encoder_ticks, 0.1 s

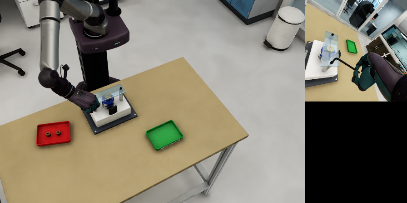R joints 55 47 36 70 20 67 -99, 590 -197 183, 12 7 -99, 48 87 12, 0, tips 18 38 106, 19 52 107, 7 45 62, -10 43 56, -22 41 51. Torso joints 672. Base. Camera 1347 -325 1255, -52 29 -80, 43 90 5
2669,2581,2458,2840,2274,2809,925,0,18,38,106,19,52,107,7,45,62,-10,43,56,-22,41,51,672,0,0,2048

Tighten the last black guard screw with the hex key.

2685,2559,2453,2876,2292,2764,947,0,20,49,100,22,41,100,7,45,62,-10,43,56,-21,41,52,672,0,0,2048
